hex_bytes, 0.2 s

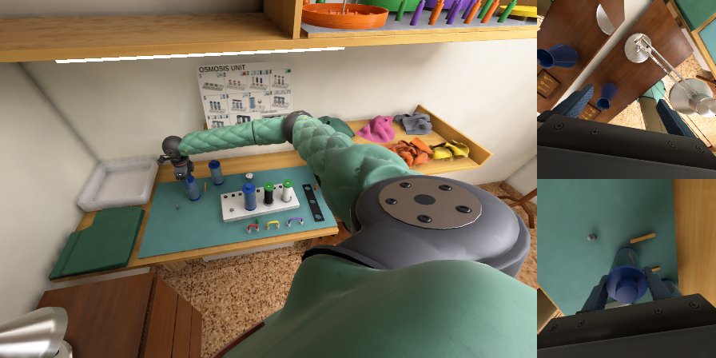R -376 711 653, 0 100 0, -12 0 99, 59. L -639 322 -115, 0 100 0, 73 0 68, 110. Base. Head -43 46. Camera 835, 0 73 69, 100 -1 0

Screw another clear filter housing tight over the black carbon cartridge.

800800800800800800898800800800800800800000800800800800800
